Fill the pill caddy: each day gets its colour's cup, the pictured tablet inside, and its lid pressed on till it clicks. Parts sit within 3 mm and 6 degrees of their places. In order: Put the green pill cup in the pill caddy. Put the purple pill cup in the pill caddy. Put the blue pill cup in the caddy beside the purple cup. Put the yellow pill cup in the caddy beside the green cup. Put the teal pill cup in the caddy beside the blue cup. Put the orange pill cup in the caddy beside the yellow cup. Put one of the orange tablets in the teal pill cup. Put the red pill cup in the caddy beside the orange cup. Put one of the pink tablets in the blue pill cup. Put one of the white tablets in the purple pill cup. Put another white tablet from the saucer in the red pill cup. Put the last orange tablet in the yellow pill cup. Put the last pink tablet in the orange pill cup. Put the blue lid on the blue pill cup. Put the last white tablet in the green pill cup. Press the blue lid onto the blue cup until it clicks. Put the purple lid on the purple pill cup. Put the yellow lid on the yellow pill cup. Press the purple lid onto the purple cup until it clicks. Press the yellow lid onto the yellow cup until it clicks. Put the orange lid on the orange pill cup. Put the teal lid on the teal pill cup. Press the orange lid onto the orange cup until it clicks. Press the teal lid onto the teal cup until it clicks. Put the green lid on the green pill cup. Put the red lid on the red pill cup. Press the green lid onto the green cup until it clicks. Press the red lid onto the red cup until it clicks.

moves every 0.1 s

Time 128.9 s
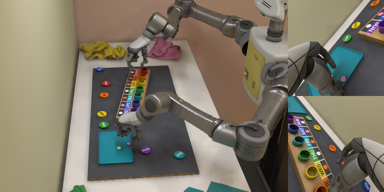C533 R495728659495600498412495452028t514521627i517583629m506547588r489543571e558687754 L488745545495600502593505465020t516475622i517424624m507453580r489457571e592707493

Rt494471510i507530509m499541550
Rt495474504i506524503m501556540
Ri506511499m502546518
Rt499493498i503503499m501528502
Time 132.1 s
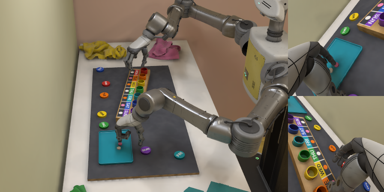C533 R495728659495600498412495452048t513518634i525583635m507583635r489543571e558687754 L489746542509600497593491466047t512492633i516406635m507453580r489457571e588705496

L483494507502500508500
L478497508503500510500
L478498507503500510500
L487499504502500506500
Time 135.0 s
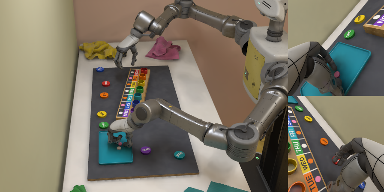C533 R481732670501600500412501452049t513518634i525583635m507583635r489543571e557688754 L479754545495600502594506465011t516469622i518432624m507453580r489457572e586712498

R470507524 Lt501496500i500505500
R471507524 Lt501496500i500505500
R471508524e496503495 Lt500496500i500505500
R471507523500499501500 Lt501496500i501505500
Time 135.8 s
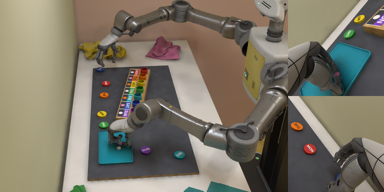C533 R456739690501600500413501451049t513518634i525583635m507583635r489543571e553692749 L479754545495600502594506465003t517464622i519437623m507453578r489456569e586712498

R473505523 L501485500t500496499i500504499m500500497r500500497
R479505519 L501475500t500496499m500500497r500500497
R485504513 L502467502m500500497r500500497
R492501507 L504466512
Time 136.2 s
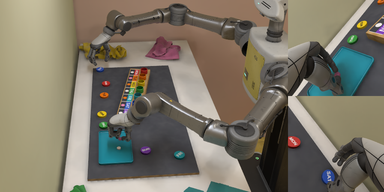C533 R446741698501600500413500451049t513518634i525583635m507583635r489543571e550695744 L479745545495600502594506466003t517464622i519438624m507453574r489456566e585708498

L506470525m500499498r500499498
L508482540
L509492552
L510499557500501500500
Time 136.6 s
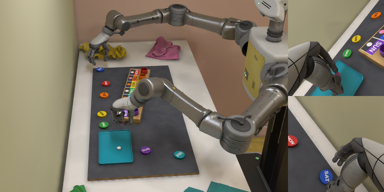C533 R445741699500600500413500451049t513518634i525583635m507583635r489543571e549695744 L482737560495600502594506466003t517464622i519438624m507452572r489456564e581706501

L511500558e477504520
L512499558
L512499557
L511500557
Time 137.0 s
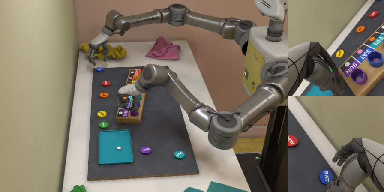C533 R445741699500600500413500451049t513518634i525583635m507583635r489543571e549694744 L487737585494600502593506465003t517464622i519438624m507452572r489455564e572708510

R501499500 L511500557501501499500
L511499557
L511499556500501500500
L511499557e475502538
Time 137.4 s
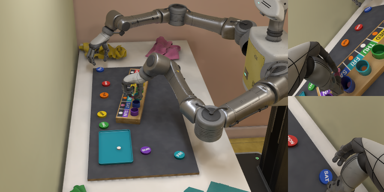C533 R445741699500600500413500451049t513518634i525583635m507583635r489543571e549695744 L491737609495600502593505464003t517464622i519438624m507452572r489455564e561710523

L511499557e476499540
L511499557
L511499556
L511499556
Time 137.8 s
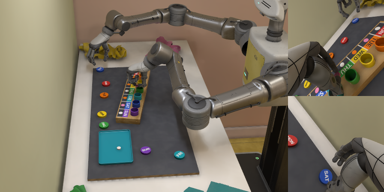C533 R445741699500600500413500451049t513518634i525583635m507583635r489543571e549695744 L495737633495600502593505464003t517464622i519438624m507452572r489455564e552710541

L512499556
L511499556
L511499554e489495548
L510499544e493496539
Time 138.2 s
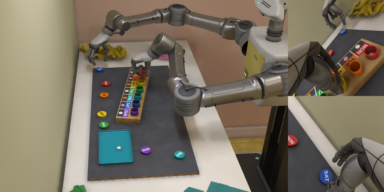C533 R445741699500600500413500451049t513518634i525583635m507583635r489543571e549695744 L500738657496600502593505464003t517464622i519438624m507452572r489455564e546709561

L507498531
L504499515
L502499504
hold
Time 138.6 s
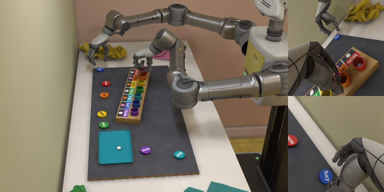C533 R445741699500600500413500451049t513518634i525583635m507583635r489543571e549694744 L502737666495600502593505464003t517464622i519438624m507452572r489455564e545709569

hold
hold
hold
L501499498
hold
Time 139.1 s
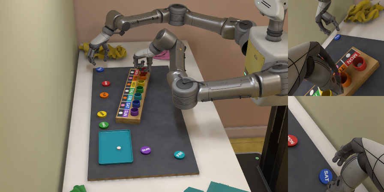C533 R445741699500600500413500451049t513518634i525583635m507583635r489543571e549694744 L502737665495600502593505464003t517464622i519438624m507452572r489455564e545709569

R502498498 L501499498
hold
hold
hold
R501511499 L500505500
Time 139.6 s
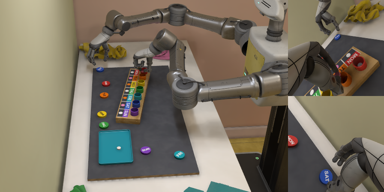C533 R445741699500600500413500451049t513518634i525583635m507583635r489543571e549694744 L502737665495600502593505464003t517464622i519438624m507452572r489455564e545709569

R501523499 L500511500
R501525499 L500512500500501500500
R501518500 L501507500
R502510499
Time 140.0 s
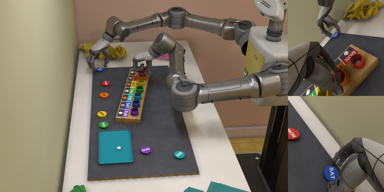C533 R445750699500600500413500451049t513518634i525583635m507583635r489543571e549699744 L501742665495600502593505463003t517464622i519438624m507452572r489455564e545711569

R502506499
L501499499
hold
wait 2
R501500499t500503500i500497500m500497500 L501500499t500498499i500502499
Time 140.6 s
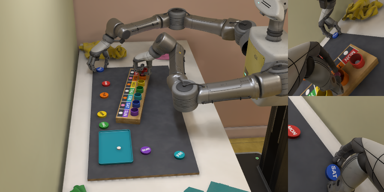C533 R445752699500600500413500451048t513518634i525583635m507583635r489543571e549700744 L501742665495600502593505463003t517464622i519438624m507452572r489455564e545712569

Rt501507500i500494500m500493500 Lt500499500i500501500
Rt502510500i500491500m500490500 Lt500501500i500499500
R502501499t500502500i500500501m500499500 Lt500501500
R501501499t500506500i500499500m500499500r500500498 Lt500501500i500499500
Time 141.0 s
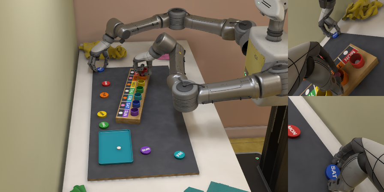C533 R445752699500600500413500451038t514522634i525576635m507576635r489543571e549700744 L501742665495600502593505463005t517465622i519436624m507452572r489455564e545712569

Rt500505499r500500497 Lt500502500i500498500
Rt500506499i500499499r500500497 Lt499505500i499495500
R501500499t501506499i500498500m500498500r500500497 L501498499t499508500i499490500m500500502r500501504
R501495499r500501497 L501492499t499509500i499490500m500501506r500501506
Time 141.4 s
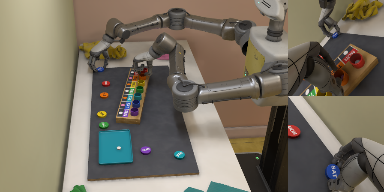C533 R445752699500600500413500451036t514524634i525576635m507576635r489544567e549700744 L501742665495600502593505463012t516470622i518431624m507452572r489456565e545712569

R501490499t500505499 L500487497t499506500m500500506
R502485499i500497499m500497499 L499489488t500502500m500500505r500500503
R503484497e499492497 L498494476m500500503r500500502
R507489490e499492498 L495498461
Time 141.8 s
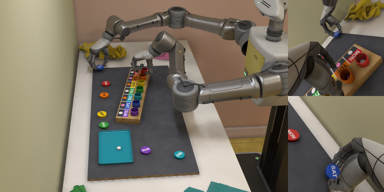C533 R445747699500600500413500451035t514524634i526576635m507576635r489545565e549698744 L500738661495600502593505463020t516475622i517424624m507453579r489457570e545710564

R511494480 L493499450500499500500e508501459
R517498469 L492499445e511500455
R522499459 L491499444
R525500456 L492500445
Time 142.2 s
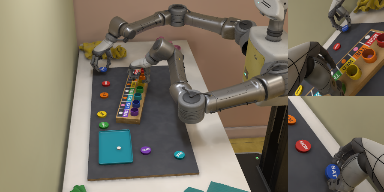C533 R451746687500600500413500451035t514524634i526576635m507576635r489545565e550696745 L496738639495600502593506464020t516475622i517424624m507453580r489457571e550711546

R526499455 L492499444
R526496455 L492499444
R525493455 L491499445
R524490455 L491499445e522496463
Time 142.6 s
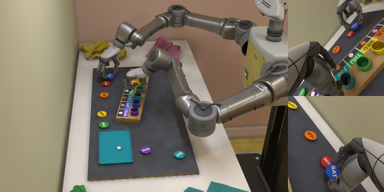C533 R461745668500600500413500451035t514524634i526576635m507576635r489545565e548696743 L492738616495600502593506464020t516475622i517424624m507453580r489457571e558711528

R525489455 L492499445e523495465
R525489455 L492499445500499500500e523495468
R525489456 L492499445
R525489455500501500500 L491499445
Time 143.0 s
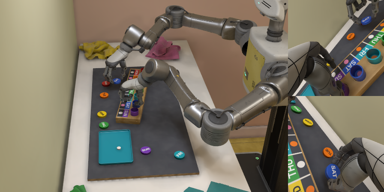C533 R471741649500600500413500451035t514524634i526576635m507576635r489545565e545694736 L488738593495600502593506464020t516475622i517424624m507453580r489457571e568709513

R525489456 L491499445
R525489456e489493472 L492499445
R525488456 L492499445
R525487456 L492500446
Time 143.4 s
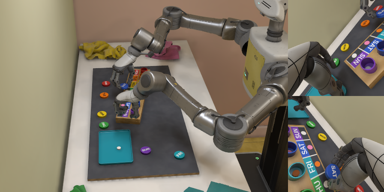C533 R481737631500600500412500452035t514524634i526576635m507576635r489545565e540692725 L484739570495600502593505464020t516475622i517424624m507453580r489457571e578707504

R525487456 L491502446
R524487456 L491509446
R524488458 L492514448
R520491466e495493470 L494514458500499500500e509502494
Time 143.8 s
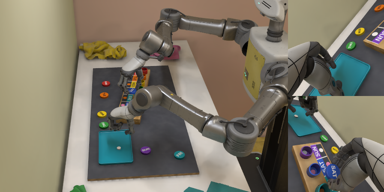C533 R491732612500600500412500452035t514524634i526576635m507576635r489545565e537689711 L480742547495600502593505464020t516475622i517424624m507453580r489457571e585707498

R515496476 L496509470e505501497
R508499489 L498504485499499501500e502501499
hold
hold
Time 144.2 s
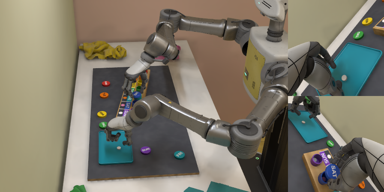C533 R495731605500600500412500452035t514524634i526576635m507576635r489545565e536688705 L478745538495600502594506465020t516475622i517424624m507453580r489457571e587707497

hold
L501499501
hold
L501499502
R501499502 L501499503
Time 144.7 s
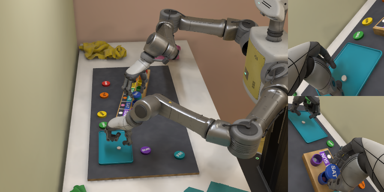C533 R495731605500600500412500452035t514524634i526576635m507576635r489545565e536688705 L478745538495600502594506465020t516475622i517424624m507453580r489457571e587707497

hold
R501499502
hold
hold
R500508499504500499500 L501499501
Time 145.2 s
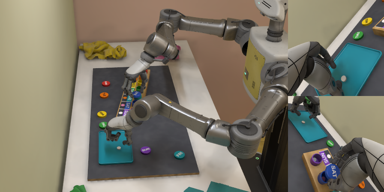C533 R495731605500600500412500452035t514524634i526576635m507576635r489545565e536688706 L478746538495600502594506465020t516475622i517424624m507453580r489457571e587707497

R499517498507500498500 L501500501
R500518498506500498500
R501514500503500499500
R501508502
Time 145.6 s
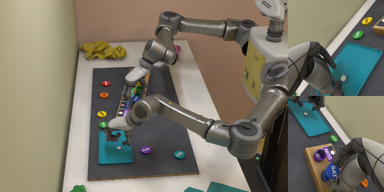C533 R494738605503600508412506452035t514524634i526576635m507576635r489545565e535690701 L478746538495600502594506465020t516475622i517424624m507453580r489457571e587707497

R501505502
R502503502500500500500
R502502503
R502502503499500501500
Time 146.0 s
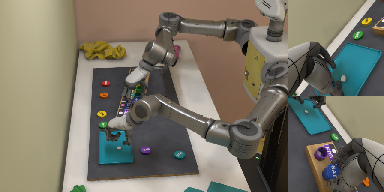C533 R495740605503600508412506452035t514524634i526576635m507576635r489545565e535691702 L478746538494600502594506465020t516475622i517424624m507453580r489457571e587707497

R502502502497500502500
R502501501496501503500
R501500501495500503500
R501500501497500502500 L501499501
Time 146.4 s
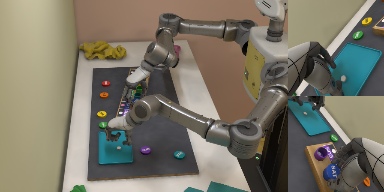C533 R495740605499600503412500452035t514524634i526576635m507576635r489545565e535693704 L478746538495600502594506465020t516475622i517424624m507453580r489457571e587707497

hold
hold
hold
Rt500503500i500499500m500499500 L501509501t500497500i500504499
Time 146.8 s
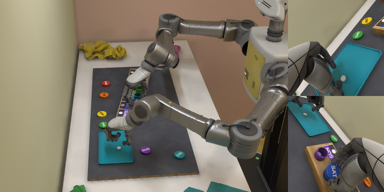C533 R495741605498600502412500452035t514524634i526576635m507576635r489545565e535694705 L478746538495600502594506465020t516475622i517424624m507453580r489457571e587707497

R500500501t500499500i500499500m500499500 L501519502t501495500i501506500
R500500500i500501500m500501500 L501520502
Ri500501500 L500514501t501496500i501505500
Rt500499500i500502500m500502500 L501507501t501496500i500505500
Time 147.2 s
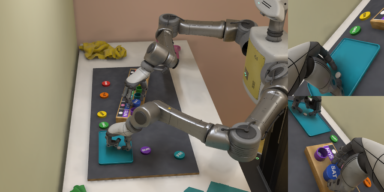C533 R495741605499600502412500452038t514522634i526577635m507577635r489545565e535694705 L478753539495600502594506465012t516470622i519430624m507453580r489457571e587711497

R502498502i500502500m500502500 L501503501t501496500i500505500
R501492502499500499500t499496500i500504500m500504500 L501502501t500496501i500505500
R503486503498500498500i500504500m500505500r500499503 Lt500496501i500505500
R514488509498500499500r500499504 Lt501496500i501505500
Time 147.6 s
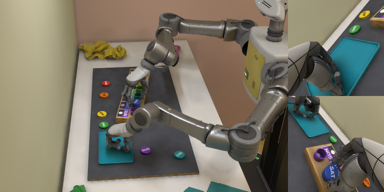C533 R495738605500600501412500452045t513519634i526581635m507581635r489544566e536693705 L478754539494600502594506465005t517465622i519436624m507453580r489457571e587711497

R525496514i500502500r500499504e503496518 Lt500501500i500501500
R520504512r500500503 Lt500498499i500503498m500500499r500500499
R509509505 Lt500497499i500503498m500500497r500500497
R502512501 L501500500m500500496
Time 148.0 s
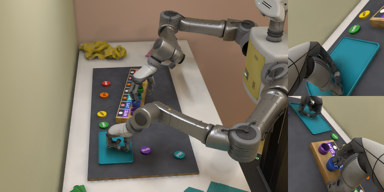C533 R502739609499600500412499452048t513518634i526582635m507582635r489543570e536692711 L478754539494600502594506465003t517465621i519437623m507453579r489457570e587712497

R501514500r500500501 L501498501t500497500r500500497
R501516501 L501492501m500500497r500500497
R501518501i500502501m500502501 L500487503m500500497r500500497
Ri500503502m501503502 L501484511
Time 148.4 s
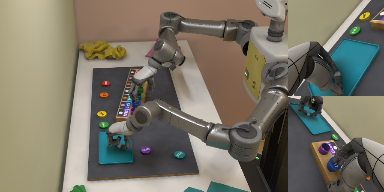C533 R502740609497600498412496452046t513518634i526581634m506581634r489543571e536694711 L479751539494600502594506465003t517464622i519437623m507453574r489456566e587710497

R501515502i500504502 L503483522t500497499m500500497r500499498
R501509502m501504503 L506482536
R501503501i500505502m501505503 L509483546500501499500
R501498500 L510484551e485496511
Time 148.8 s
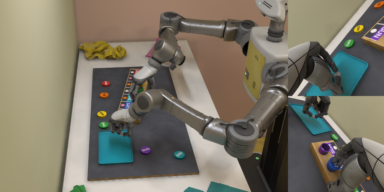C533 R502739609498600499412497452047t513518634i526581635m506581635r489543571e536694711 L481745552495600502594506465003t517464622i519437623m507453571r489456564e584709499

R502492501i500505501m501505502 L511484552e484495512
R504490511 L512485552
R505489525i500499499m500500499 L512489552
R507493542500499499500i500498499m500498499 L512492553
